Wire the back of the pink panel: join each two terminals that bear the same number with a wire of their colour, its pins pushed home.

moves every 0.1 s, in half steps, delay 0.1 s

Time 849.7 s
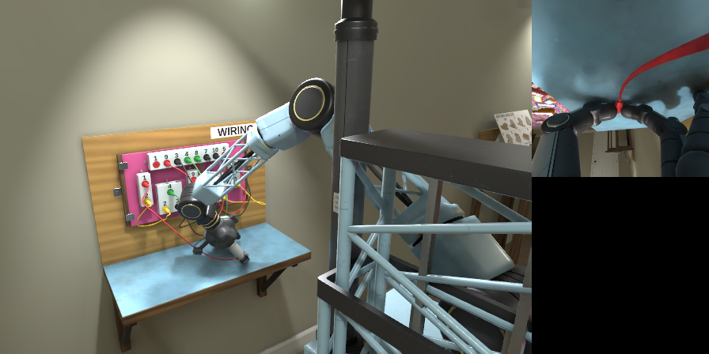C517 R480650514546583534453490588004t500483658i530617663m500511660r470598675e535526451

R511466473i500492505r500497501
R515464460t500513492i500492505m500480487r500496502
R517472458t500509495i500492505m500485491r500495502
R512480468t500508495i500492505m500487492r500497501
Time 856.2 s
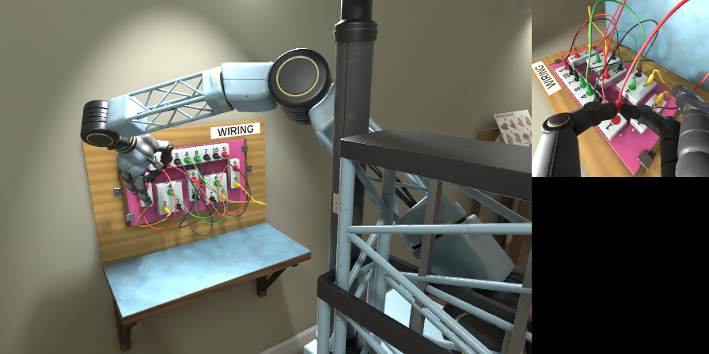C517 R423573505521561576439569461004t500483659i530593677m500510661r470593677e521512427

Rt500509495i500501500r500501500
Rr500502499
R502500502
R495496511498500498500
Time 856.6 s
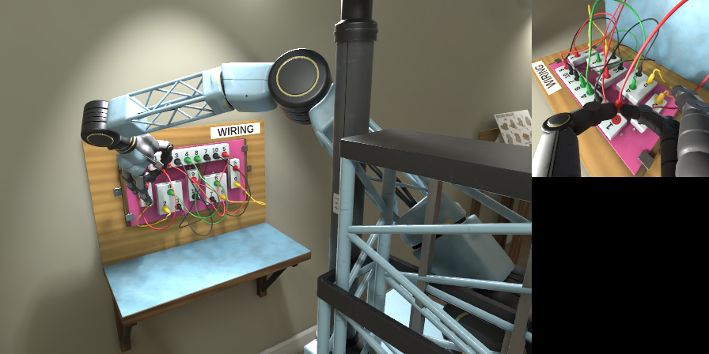C517 R423573505521561576439569461004t500483659i530593677m500510661r470593677e521512427

R488494522493500495500
R483494528491500495500i500502499
R483494526493500495500t500510494m500486491r500501500
R490496521t500509494i500501499m500487492
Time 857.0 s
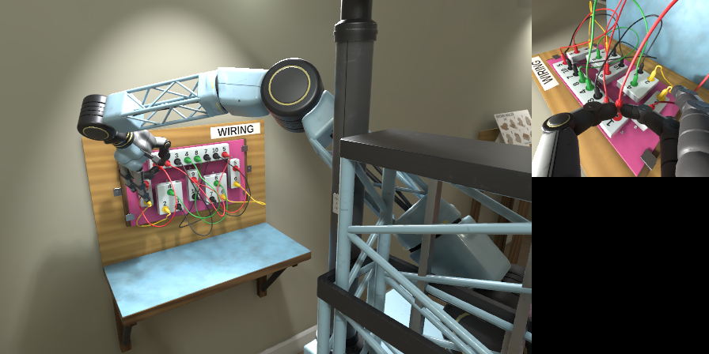C517 R420572509523564574441569458004t500483659i530594677m500510661r470594677e518516428

R496500517
R501502510500500500500
hold
R502502500
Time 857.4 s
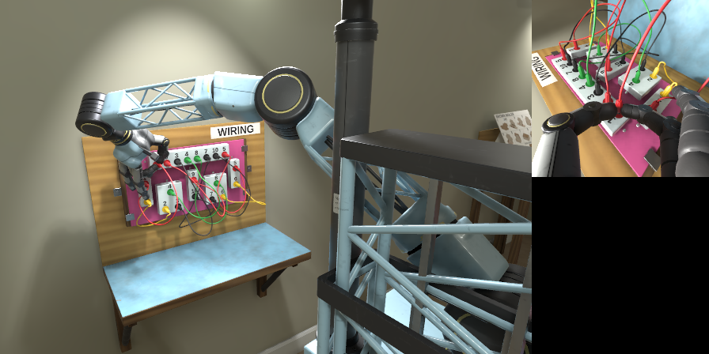C517 R418572512524564573442570458004t500483659i530594676m500511661r470595677e515520429

hold
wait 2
R500502502
R501504506
R499506508
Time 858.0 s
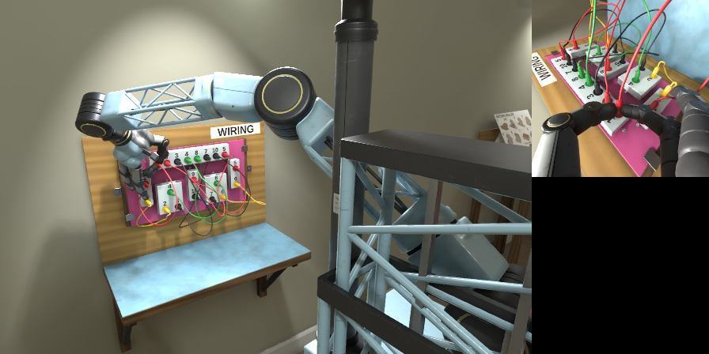C517 R418572512524564573442570458004t500483659i530594676m500511661r470595677e515520429

R501504508
R501502508
R501502506
R499504506
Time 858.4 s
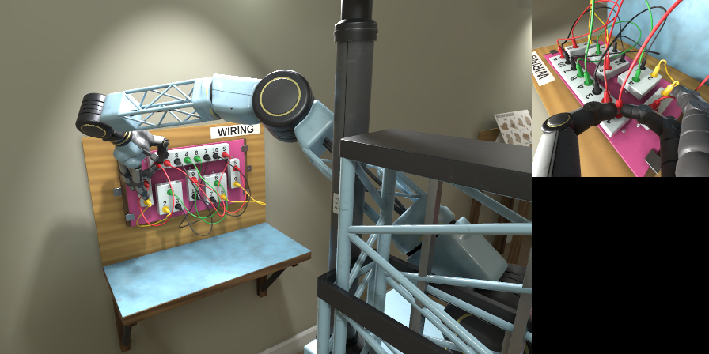C517 R418572514524564573442570458004t500483659i530594676m500511661r470595677e514521430

hold
R500502504
R500502504
R500502504
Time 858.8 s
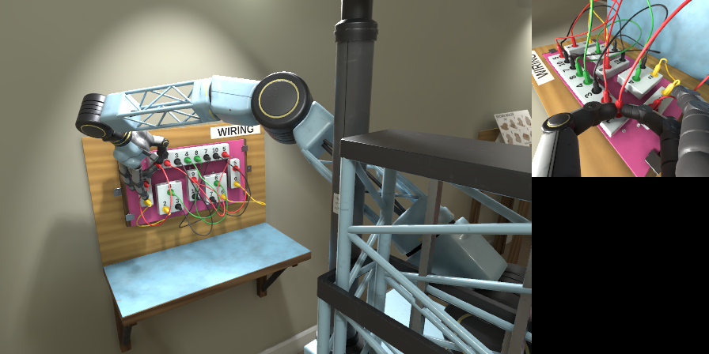C517 R417573514524564573442570458004t500483659i530594676m500511661r470595677e513522430

R498502504t500511494m500484490
R499500506t500512493m500481488
R499502506t500514492m500479486
R499502506t500515491m500477484
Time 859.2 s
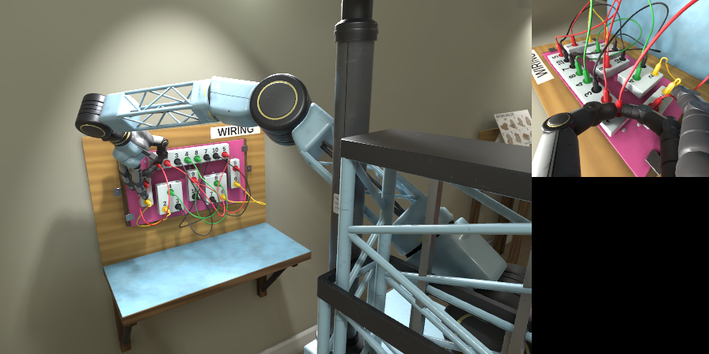C517 R417573515524564573442570458004t500483659i530594676m500510661r470595677e512523430

R498500504t500517489m500475482
Rm500474481
hold
R500502504
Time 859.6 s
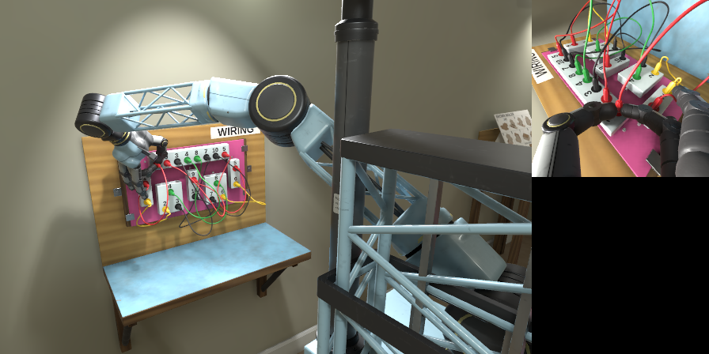C517 R417573515524564573442570458004t500483659i530594676m500510661r470595677e512524430

hold
hold
hold
hold
hold
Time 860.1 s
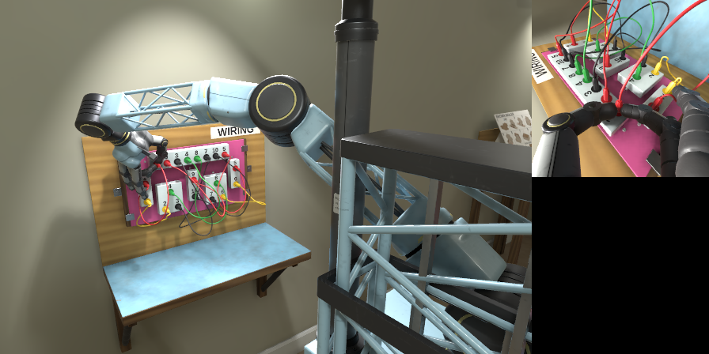C517 R417573516524564573442570458004t500483659i530594676m500510661r470595677e512524430

hold
hold
Rt500514491i500506498m500479485r500506497
Rt500506496i500515492m500493493r500516491
Rt500498499i500522487m500505498r500521488
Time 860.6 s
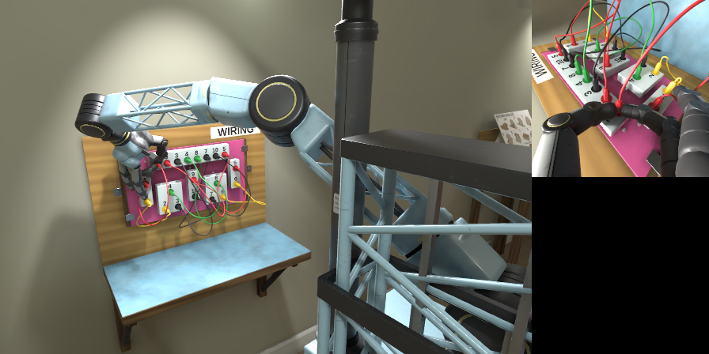C517 R417573516524564573442570458004t500483659i530598675m500510661r470598675e512524430

Rt500496499i500520486m500508499r500516490
Ri500515489m500508500r500514489
Ri500509493m500505501r500506495
Rt500499500i500505496r500507494
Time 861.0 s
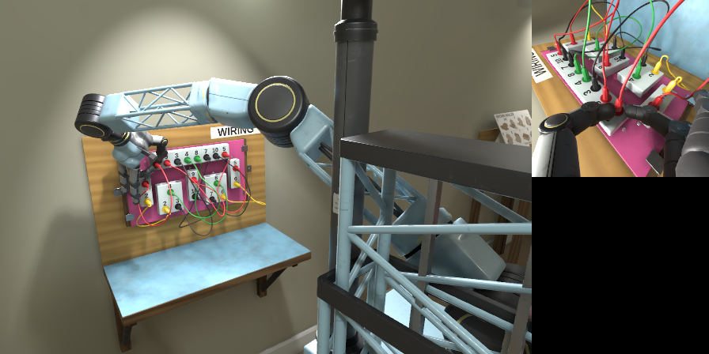C517 R416573516524564573442570458014t500480658i530620660m500518660r470616664e512524430

Ri500503498r500504496
R506500499r500505496
R509502495r500508493
R513504492
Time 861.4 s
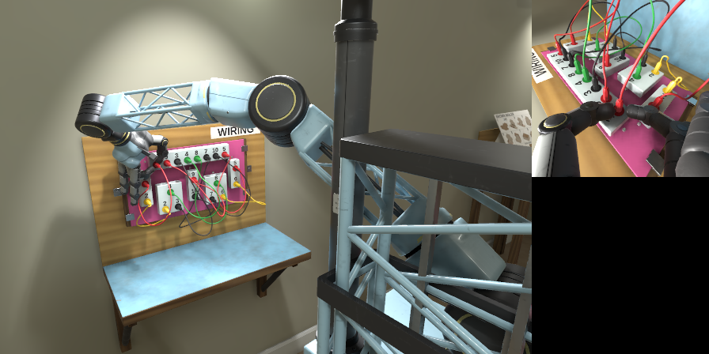C517 R416573516524564573442570458016t500479658i530625657m500519660r470619662e512524430

R517506490r500504496
R519506490r500501499
R519506490e506492499
R515504492e504496500
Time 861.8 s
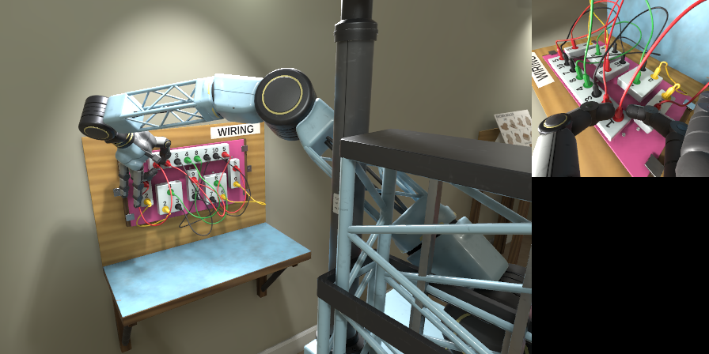C517 R419574514524564573442570458016t500479658i530625657m500519660r470625657e515521430

R513504494
hold
hold
hold
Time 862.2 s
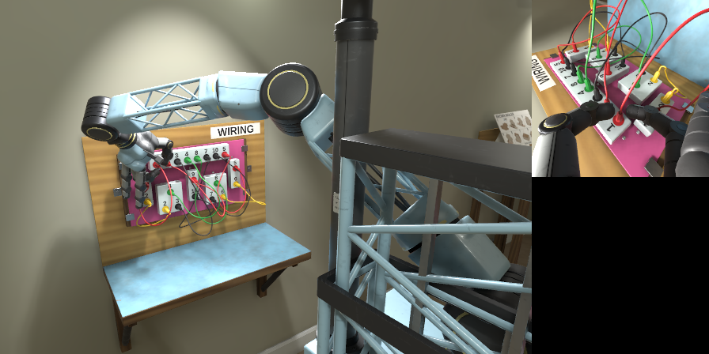C517 R421574512524564573442570458016t500479658i530625657m500519660r470625657e517518431

R504502500t500501500m500499500
R504502498t500504500m500496500
R504502498t500505500m500495500
Rm500495500
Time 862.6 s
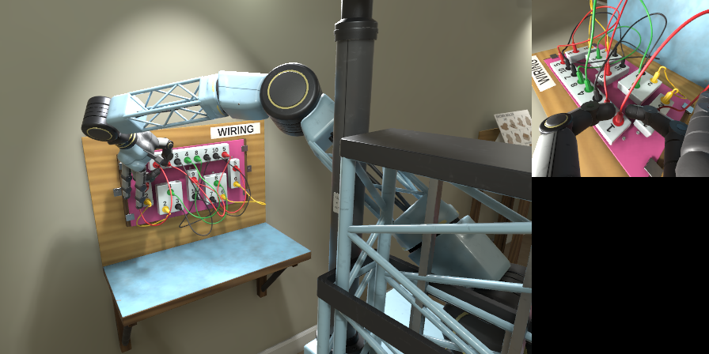C517 R421574512524564573442570458012t500481658i530625657m500517660r470625657e517518431

R502502502t500504500m500495500
R501502506t500503500m500495500
R499502510t500503500m500495500
R497502512t500499500m500499500
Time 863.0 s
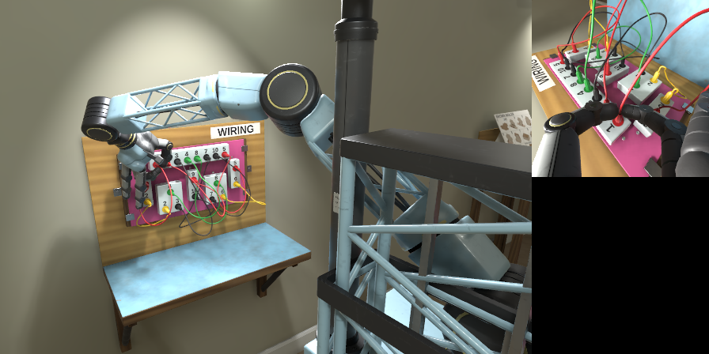C517 R421574513524564573442570458002t500485658i530625657m500511660r470625657e517519431

R498504514t500505497i500498502m500491495r500497502
R498504516t500511493i500495505m500481488r500494505
R498504514t500516491i500491507m500475483r500493506
R496502515i500491507r500492506
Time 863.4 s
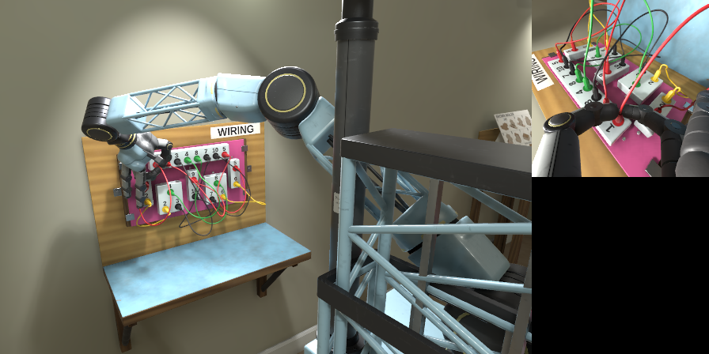C517 R420575514524564573442570458001t500486656i530621660m500511659r470621660e516520431

R496502515t500514492i500492506r500492506
Ri500492505r500492506
Ri500492505m500476485r500492505
Ri500492505r500492505
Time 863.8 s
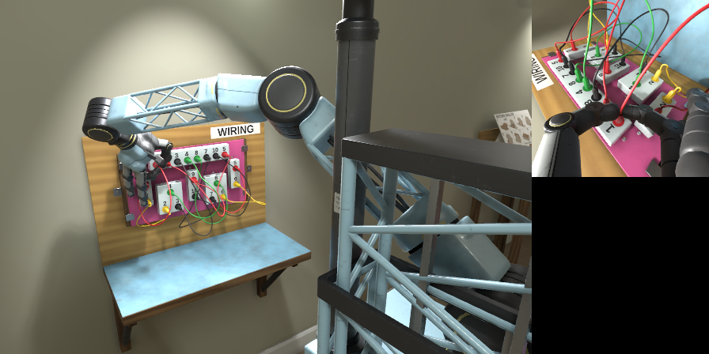C517 R420575514523564573442570458001t500487656i530610668m500511659r470612667e516520431

Ri500492505r500492505
R490500513i500492505r500492505
R486502514i500493504r500492504
R486506514
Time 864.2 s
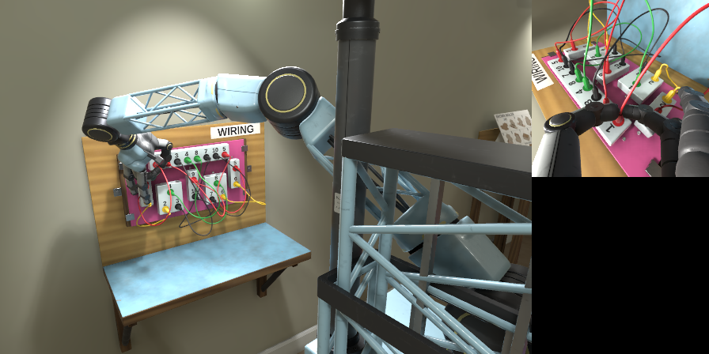C517 R420575514523564573442570458001t500487656i530601674m500511659r470602673e516520431

R488510516
R492510517r500496501
R496510521
R502504516
